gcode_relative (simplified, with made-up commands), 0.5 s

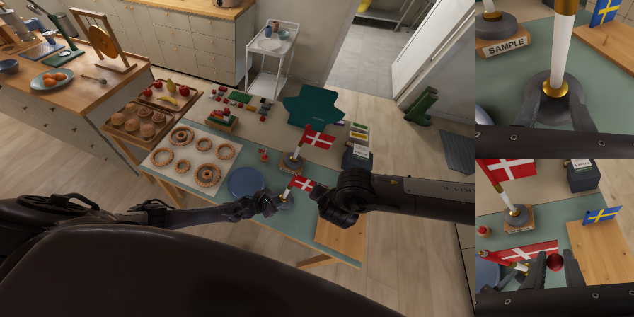R 458 -181 271, 64 -14 -76, -22 -98 -1, 23. L 483 -55 41, 60 -60 -52, -71 -71 0, 40. Base. Camera 119 22 845, 54 18 -82, 32 -95 0

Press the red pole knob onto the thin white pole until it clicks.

T1 G91 G1 X37.5 Y86.4 Z30.8 A-0.9 B-2.9 C17.1 S0.2
T2 G91 G1 X-0.1 Y0.4 Z0.1
